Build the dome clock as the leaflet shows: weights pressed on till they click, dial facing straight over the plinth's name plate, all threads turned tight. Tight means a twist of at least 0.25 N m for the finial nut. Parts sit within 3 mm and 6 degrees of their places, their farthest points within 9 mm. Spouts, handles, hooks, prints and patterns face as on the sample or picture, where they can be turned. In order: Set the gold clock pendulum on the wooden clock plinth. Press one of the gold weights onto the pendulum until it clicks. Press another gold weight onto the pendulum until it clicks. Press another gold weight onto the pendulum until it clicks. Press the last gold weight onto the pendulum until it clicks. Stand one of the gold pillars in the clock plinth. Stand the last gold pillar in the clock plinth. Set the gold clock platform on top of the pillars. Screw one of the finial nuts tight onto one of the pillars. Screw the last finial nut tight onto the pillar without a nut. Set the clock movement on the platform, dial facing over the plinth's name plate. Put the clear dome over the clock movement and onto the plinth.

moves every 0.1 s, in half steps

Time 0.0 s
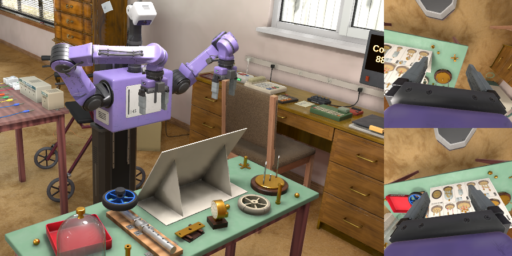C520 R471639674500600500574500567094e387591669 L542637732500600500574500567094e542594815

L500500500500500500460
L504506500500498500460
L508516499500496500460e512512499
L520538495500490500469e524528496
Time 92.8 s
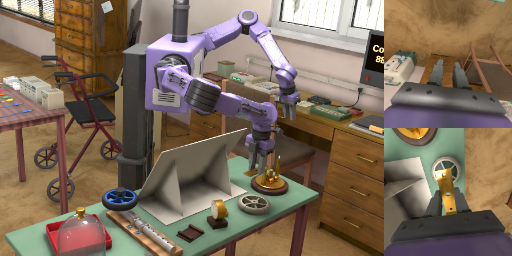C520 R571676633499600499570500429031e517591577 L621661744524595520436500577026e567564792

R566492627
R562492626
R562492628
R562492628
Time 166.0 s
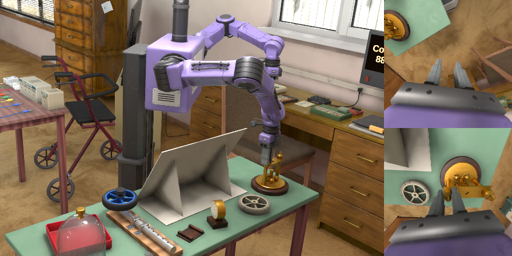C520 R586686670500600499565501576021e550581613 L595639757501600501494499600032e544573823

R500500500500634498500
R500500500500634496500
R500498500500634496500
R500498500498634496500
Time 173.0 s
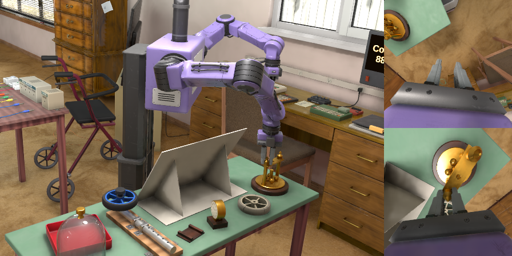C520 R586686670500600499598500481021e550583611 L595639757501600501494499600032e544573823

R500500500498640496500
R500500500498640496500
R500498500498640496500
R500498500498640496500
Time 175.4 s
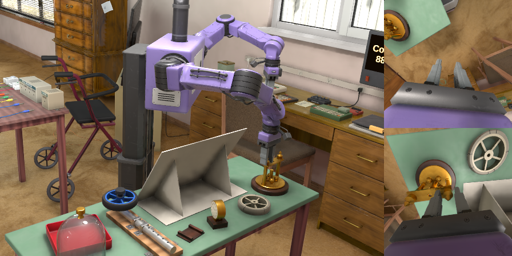C520 R586685670500600498439498421032e549589608 L595639757501600501494499600032e544573823

R500500500500370502500
R500500500500368502500
R500500500500368502500
R500500500500376502500
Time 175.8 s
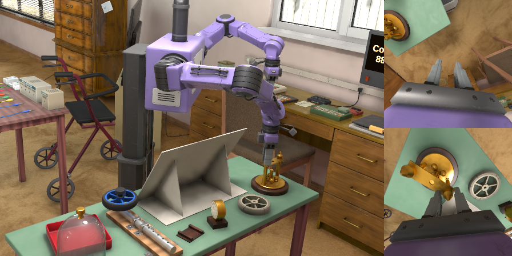C520 R586685670500600498512498401032e550586609 L595639757501600501494499600032e544573823

R500498500500412500500
hold
R500500500500484500500
R500500500500496500480
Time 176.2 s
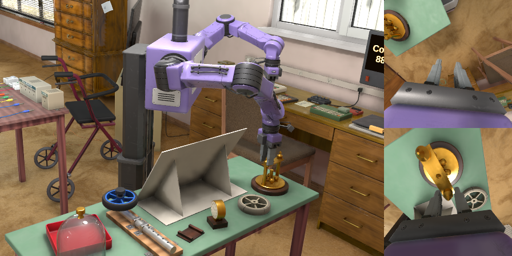C520 R586685670501600498548498412032e550585610 L595639757501600501494499600032e544573823

hold
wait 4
R498504500
R498508500500504500500
R498510500500524500500
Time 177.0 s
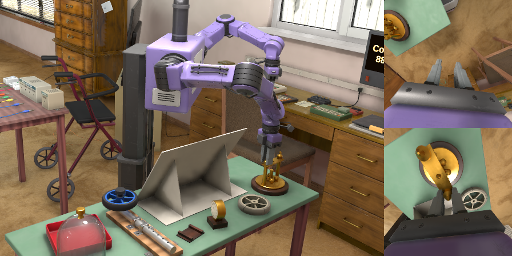C520 R586685670501600498548498412021e550585610 L595639757501600501494499600032e544573823

R498510500500546500500
R498510500500562500500
R500510500500572500500
R500510500500586498500
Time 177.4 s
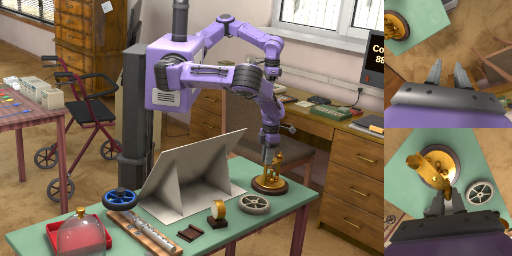C520 R586685670500600498520498402021e550586610 L595639757501600501494499600032e544573823

R500510500500602498500
R500510500500614498500
R500510500500620498500
R498510500500622498500e497516492
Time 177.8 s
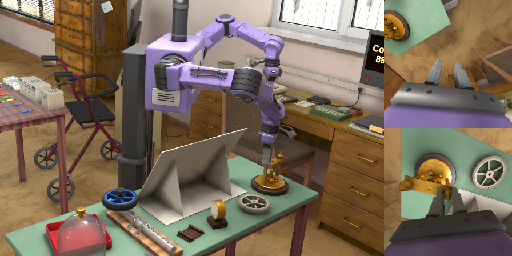C520 R586685670500600498460498408021e549589608 L595639757501600501494499600032e544573823

R498510500500624498500e497516492
R500510500500624498500
R500510500500620500500
R500508498500586500500
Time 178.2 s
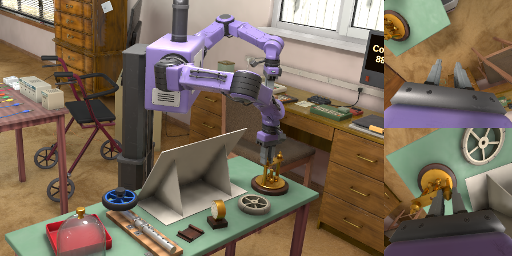C520 R586685670500600498411500454022e549591607 L595639757501600501494499600032e544573823

hold
hold
hold
R500508498500508502500
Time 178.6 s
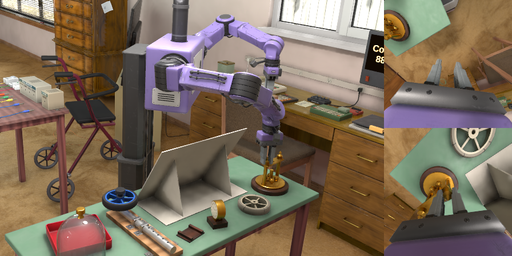C520 R586685670500600498404500472021e549592607 L595639757501600501494499600032e544573823

hold
hold
hold
R500508498500504500510
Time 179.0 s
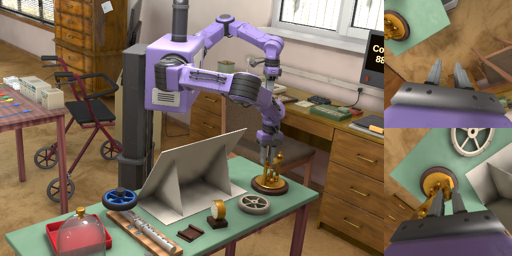C520 R586685670500600499404499473021e549592607 L595639757501600501494499600032e544573823

hold
hold
hold
R500500500500480500500
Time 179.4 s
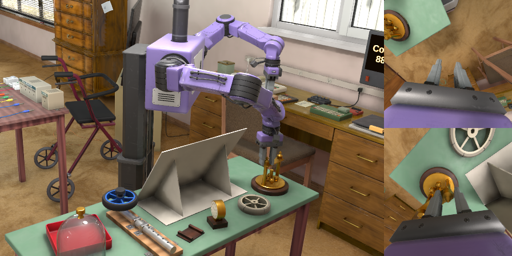C520 R586686670500600499404499474031e549593606 L595639757501600501494499600032e544573823

R500500502500438502500
R500500502500398502500
R500500502500378502500
R500500500500370502500
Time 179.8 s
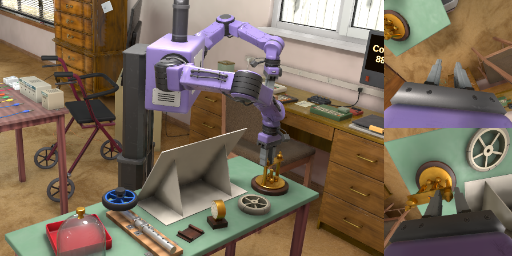C520 R586686670500600498432499426031e549591608 L595639757501600501494499600032e544573823

R500500500500370502500
R498500500500368502500
R500500500500368500500
R500500500500368500500
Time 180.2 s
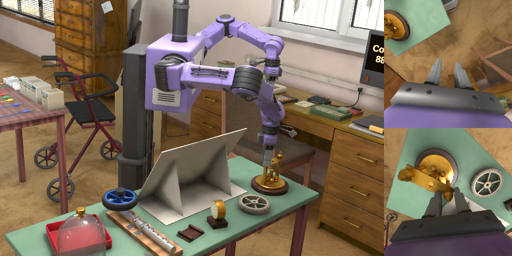C520 R586686670500600498503498400031e550587609 L595639757501600501494499600032e544573823

R500500498500370502500
R498496498500392502500
R500490498500432502500
R500478500500470500500
